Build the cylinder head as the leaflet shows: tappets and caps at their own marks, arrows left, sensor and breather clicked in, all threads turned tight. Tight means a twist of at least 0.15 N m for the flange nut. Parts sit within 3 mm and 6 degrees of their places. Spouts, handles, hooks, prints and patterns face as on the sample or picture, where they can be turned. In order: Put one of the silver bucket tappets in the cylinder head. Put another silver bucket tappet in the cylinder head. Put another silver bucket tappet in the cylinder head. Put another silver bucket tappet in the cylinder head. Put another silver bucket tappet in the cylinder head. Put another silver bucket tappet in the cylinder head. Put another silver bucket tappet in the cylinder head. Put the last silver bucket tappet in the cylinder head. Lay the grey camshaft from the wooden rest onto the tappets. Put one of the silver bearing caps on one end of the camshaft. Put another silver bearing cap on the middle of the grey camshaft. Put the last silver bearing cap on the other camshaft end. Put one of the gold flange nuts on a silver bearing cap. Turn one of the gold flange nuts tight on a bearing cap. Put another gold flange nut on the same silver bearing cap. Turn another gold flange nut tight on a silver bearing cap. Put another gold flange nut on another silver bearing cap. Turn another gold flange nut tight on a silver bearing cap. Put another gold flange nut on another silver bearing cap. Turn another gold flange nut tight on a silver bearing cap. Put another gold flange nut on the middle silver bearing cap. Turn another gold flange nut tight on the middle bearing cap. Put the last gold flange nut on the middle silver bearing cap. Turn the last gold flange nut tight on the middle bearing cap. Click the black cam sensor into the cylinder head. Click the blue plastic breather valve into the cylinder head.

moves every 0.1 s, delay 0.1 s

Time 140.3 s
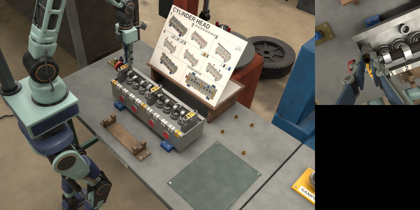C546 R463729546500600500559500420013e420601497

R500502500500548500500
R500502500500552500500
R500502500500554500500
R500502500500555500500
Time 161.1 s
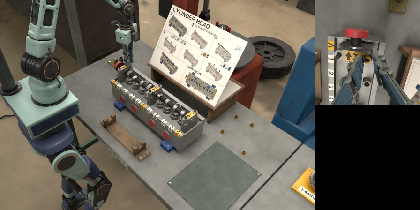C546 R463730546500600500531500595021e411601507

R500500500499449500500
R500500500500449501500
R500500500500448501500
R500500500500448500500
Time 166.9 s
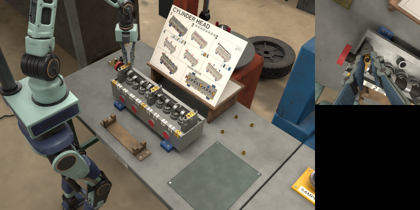C546 R462730546500600500600500496015e406602512

hold
hold
R500499500500501500511
hold
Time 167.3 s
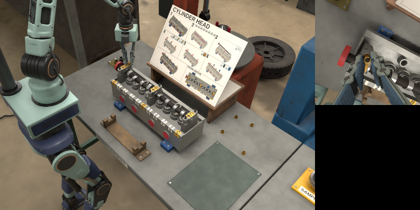C546 R462730546500600499600500493015e406603512

hold
hold
R500497500
R500490501500499500500
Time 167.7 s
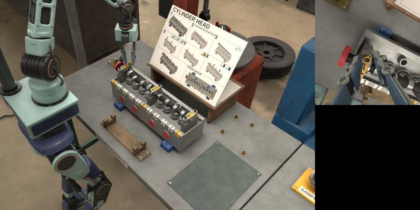C546 R463730546500600499600500492026e406602512

R502482503500497501500
R504477507500495501500
R508482515499489500500
R512495525497482500500
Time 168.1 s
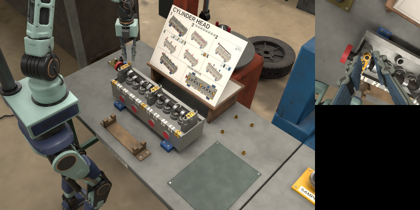C546 R463723547499600500600501496026e405601509

R516509534496476500500
R520520541497471499500
R522525543497469499500
R522527543497468498500
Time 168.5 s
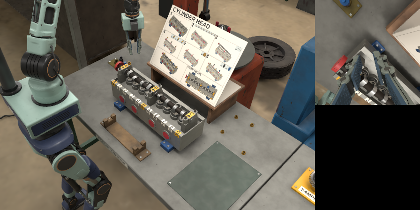C546 R469723559500600495597501524026e410608521

R522529543498469498500
R522530542499470498500
R522531541499470497500
R521532542499470496500
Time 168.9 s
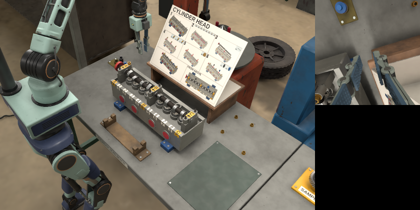C546 R478735577505600492576502565026e419623535

R521532541499470496500
R521533542500470496500
R521533542501470496500
R521532541501470496500
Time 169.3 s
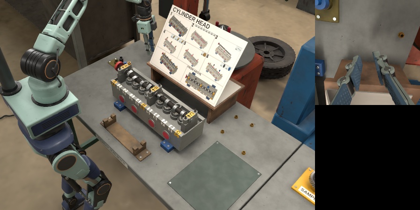C546 R488751597513599493535502594026e427641545

R520532538501473496500
R518531532501477497500
R514526524501483498500
R510517514501490498500
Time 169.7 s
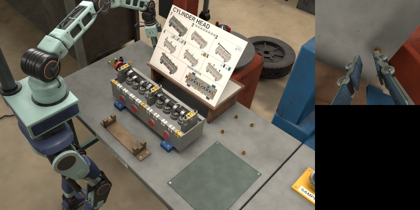C546 R496764613518598500496501600026e434661550

R505510507501495499500
R502504503501498499500
hold
hold
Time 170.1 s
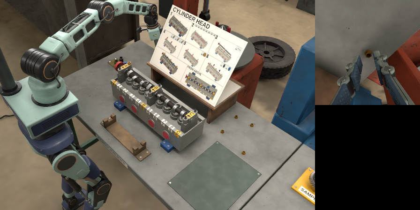C546 R499770617519598502486501599026e436669551

R500502500
R501505501
R502508501
R502510501
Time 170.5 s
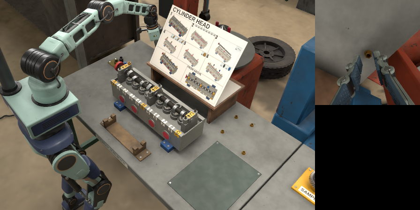C546 R499771617520598502486500599026e436670551

R502511500
R502509501
R502507500
R502505500
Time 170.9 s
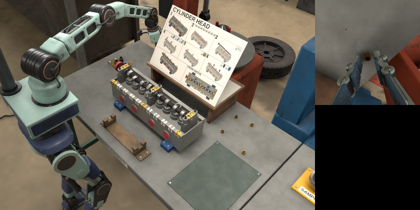C546 R500775618520598502486501599026e437674551

R501504500
hold
R500501500
R500500500501499500474
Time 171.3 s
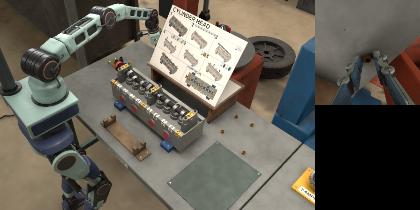C546 R500777618520598502487501599026e437676551

hold
R500500500500500500500
R500500500
hold
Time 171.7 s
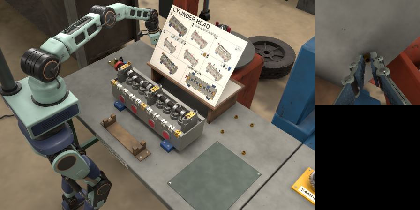C546 R500777618520598503486500599013e437675551

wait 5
R500501500
hold
hold
R499497499
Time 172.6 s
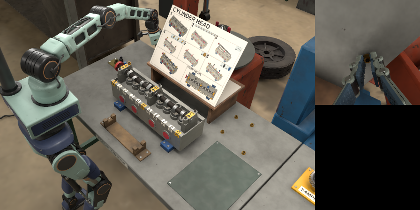C546 R500777618520598503486500599013e437676551

R497492497
R494483493500499500500
R490476488500498500500
R485471479500496500500
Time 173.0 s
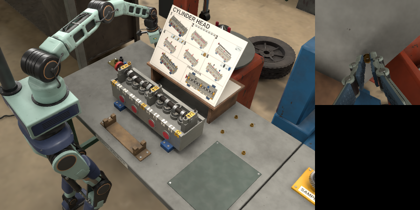C546 R499772615520598503485500599013e436669550

R481468471499495500500
R478467465499494501500
R477468461499493501500
R477468460499493501500
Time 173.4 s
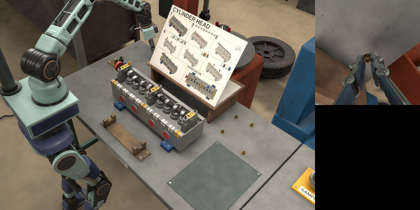C546 R490758603520598506477499597013e431644544

R476468460499494501500
R477468460498494501500
R477468460498493501500
R477468460499493501500
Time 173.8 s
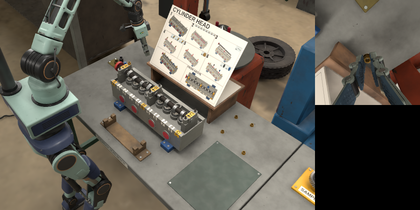C546 R480744585520598508467499594013e424622531

R477468460499494501500
R477469460499494501500
R477470461498493501500
R476472460498493500500
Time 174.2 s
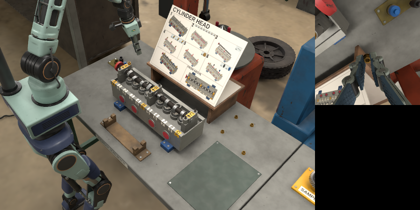C546 R470730568519598510458499591013e416606514

R476476458499493500500
R474484454499492501500
R474492453499492501500
R476500457499493501500
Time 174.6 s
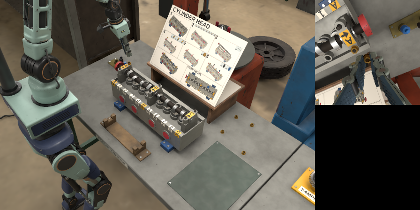C546 R460722549518598512447500585013e405596494

R479505465499494501500
R486507476499496501500
R492506486499498501500
R497504494499499500500
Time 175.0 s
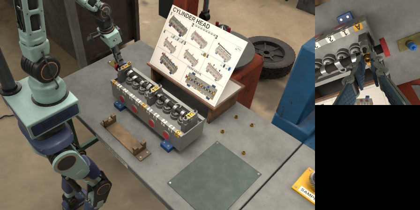C546 R452723536516598513441499581013e398593483

R499502498
hold
hold
R500501500
R500503500
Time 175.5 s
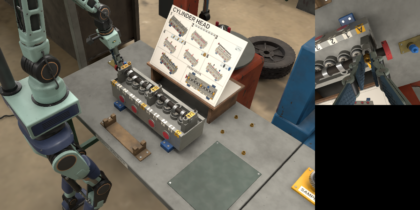C546 R451724535517598512440500580013e397593482

R500505500
R501505500
R501505500
R500505500
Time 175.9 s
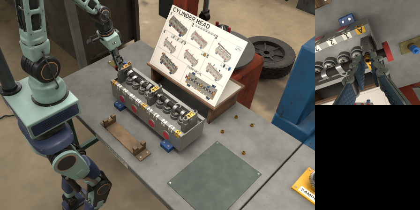C546 R451726535517598512440500580013e398593484

R500505500
R500504500
R500504500
R500503500
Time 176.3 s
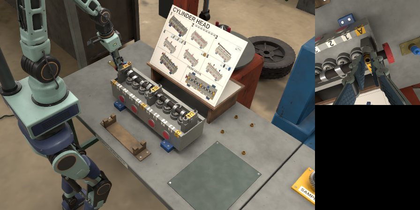C546 R451728535517598512440500580013e400594485

hold
hold
R500501500500500500510
R500501500500500500508
hold
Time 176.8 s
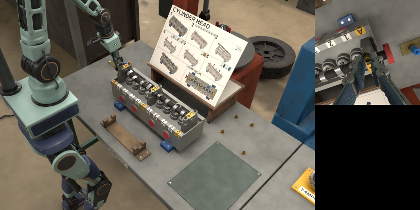C546 R451729535516598512440500580014e400594485

hold
R500500500500497500500
R500500500499490501500
R500500499499480501500
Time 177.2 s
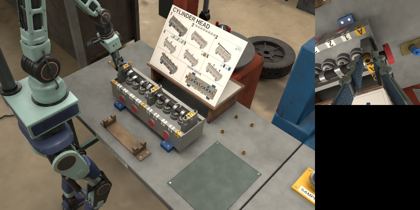C546 R451729535516598513439500579021e400594486

R501500499499468501500
R502500500498459502500
R502500501497452502500
R502501501496449501500
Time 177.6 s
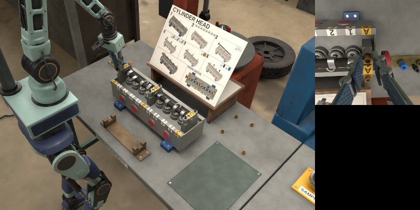C546 R452729535510598516415500553021e403594486

R501501500497448500500
R501500500497448499500
R501500501497448498500
R501500501497448498500
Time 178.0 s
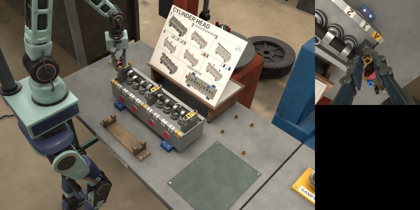C546 R452729535496599512404499472021e409596488

R501500501497448498500
R500500501498448497500
R500500501499448497500
R499500500499448497500
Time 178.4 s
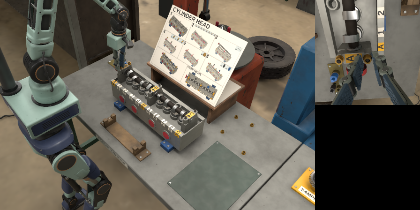C546 R453729535493600504452500412021e413597491

R499500500500449496500
R499500501501451496500
R499500500501457497500
R500500500500467498500
